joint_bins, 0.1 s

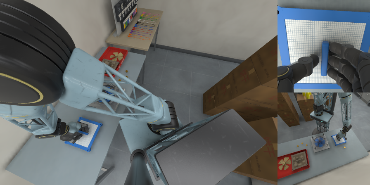R joints -68 32 3 118 -6 31 118, 256 527 54, 2 -2 -100, 74 -67 3, 18, tips 0 -22 176, 30 19 178, 0 19 178, -30 19 178. Torso joints 490. Camera -1 175 804, 44 -21 -87, -43 -90 0

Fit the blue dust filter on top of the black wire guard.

128 128 128 128 128 128 128 17 128 136 126 128 123 127 128 123 127 128 123 127 128
